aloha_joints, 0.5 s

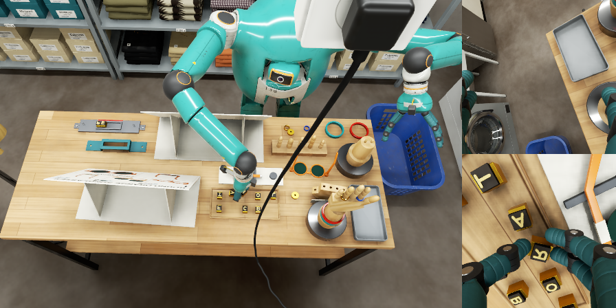R joints 106 50 -102 84 107 -68 -105, 531 -158 914, 0 0 -100, -91 41 0, 16, tips 0 -17 145, 12 14 146, -12 19 147. L joints 69 92 -23 128 -102 95 -68, 453 346 1170, 63 17 -76, -34 -82 -46, 126, tips 0 75 145, 12 -74 147, -12 -74 147. Torso joints 473. Base. Camera 960 -209 2066, -45 1 -89, -1 100 1
[1.196, 1.604, -0.394, 2.226, -1.779, 1.667, -1.188, 1.00, 0.000, 0.075, 0.145, 0.012, -0.074, 0.147, -0.012, -0.074, 0.147, 1.856, 0.872, -1.786, 1.469, 1.865, -1.188, -1.831, 0.13, 0.000, -0.017, 0.145, 0.012, 0.014, 0.146, -0.012, 0.019, 0.147, 0.473, 0.000, 0.000, 0.000]

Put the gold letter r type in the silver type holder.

[1.196, 1.602, -0.396, 2.226, -1.780, 1.667, -1.187, 1.00, 0.000, 0.075, 0.145, 0.012, -0.074, 0.147, -0.012, -0.074, 0.147, 2.000, 1.056, -1.778, 1.582, 1.944, -1.307, -1.728, 0.00, 0.000, -0.013, 0.144, 0.012, 0.012, 0.145, -0.012, 0.012, 0.145, 0.473, 0.000, 0.000, 0.000]
